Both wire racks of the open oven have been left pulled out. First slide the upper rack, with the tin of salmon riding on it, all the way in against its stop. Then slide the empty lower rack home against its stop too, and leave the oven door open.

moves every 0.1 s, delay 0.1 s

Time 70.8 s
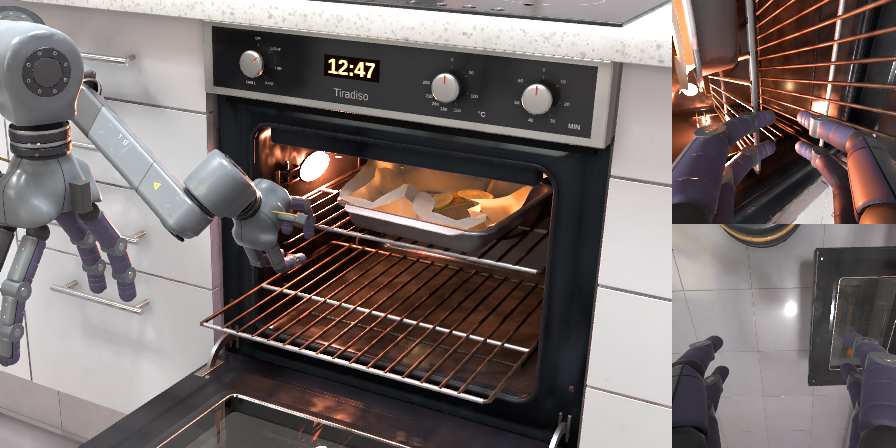C520 R425613488500600500550500587151t522413676i522587676m478587676r478413676e326563448 L483652645539561569470579447026t522526676i522480674m478480674r478526676e370572649

Li500486504m500486504
Li500485504m500485504
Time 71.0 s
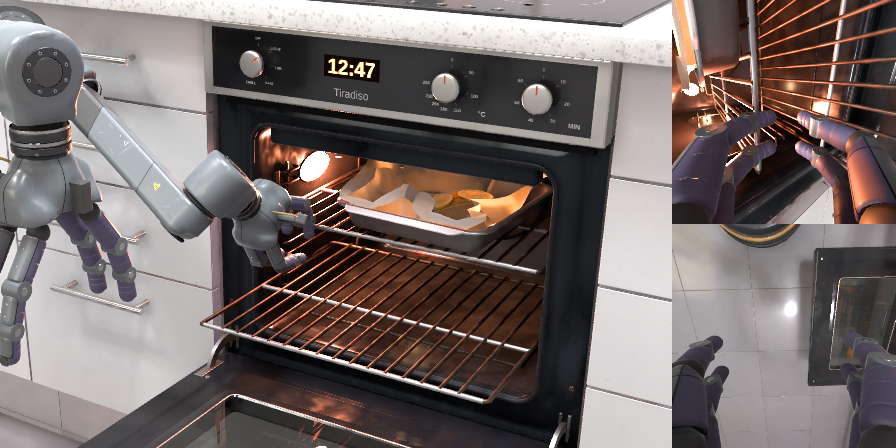C520 R425613489500600500549500587151t522413676i522587676m478587676r478413676e326563449 L483652645539561569470579447026t522526676i522481674m478480674r478526676e370571649

L503502507i500483504m500484504
L500503501i500482504m500483505
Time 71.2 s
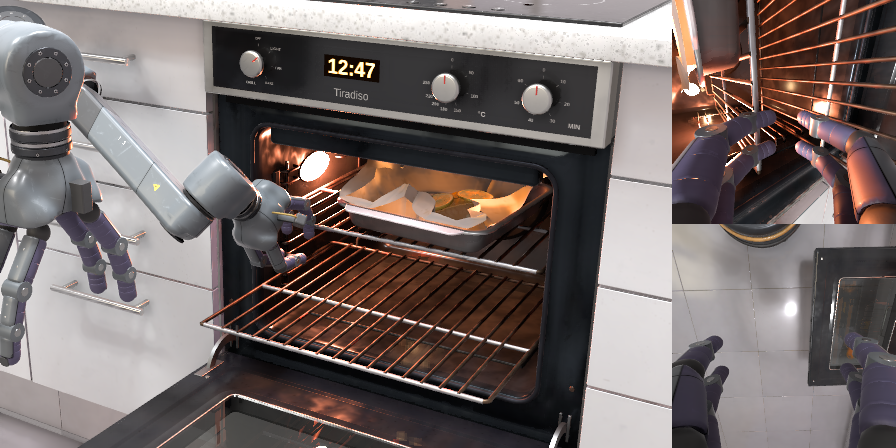C520 R425613489500600500549500587151t522413676i522587676m478587676r478413676e326563449 L483652645539561569470580447026t522526676i522480674m478480674r478526676e370571649

L497503494i500481504m500482505
L489503480m500484504
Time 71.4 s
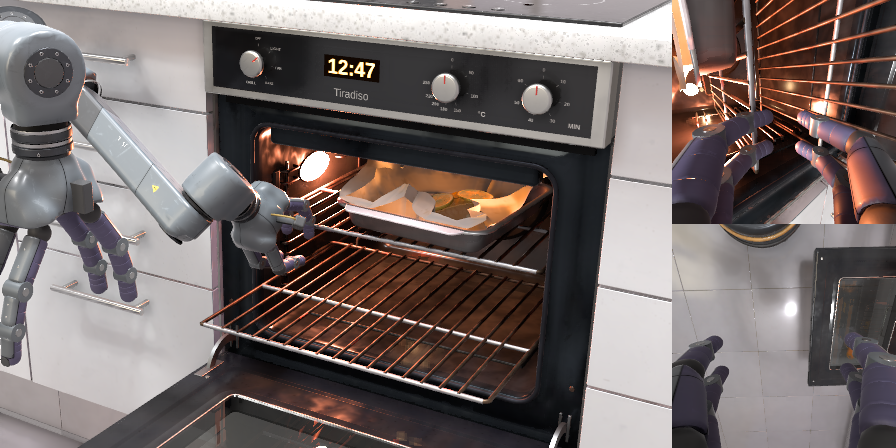C520 R426614489500600500549500587151t522413676i522587676m478587676r478413676e326563449 L482653644539561569470579447032t522526676i522474676m478474676r478526676e370571648

L481503465m500489502
L477504455i500504500m500504499
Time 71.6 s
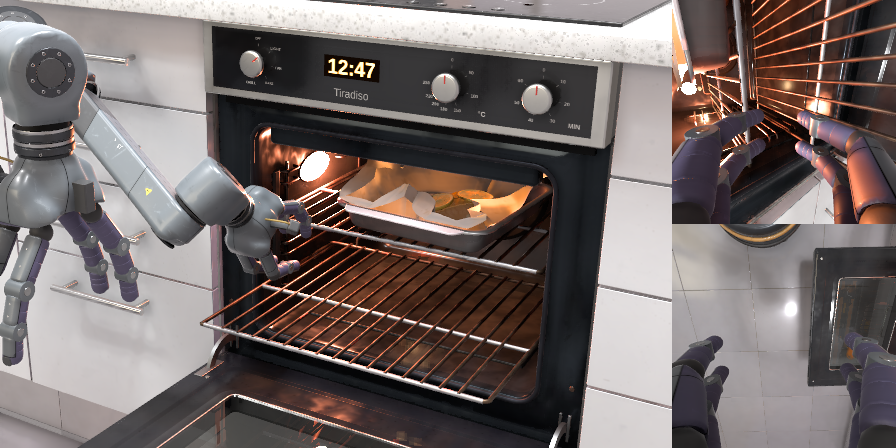C520 R426614489500600500549500587151t522413676i522587676m478587676r478413676e326563449 L479654639539561569470579447043t522526676i522463678m478463679r478526676e370571648

R500500500 L476505452i500511498m500511497
R500500500 L475506451i500511498m500511497
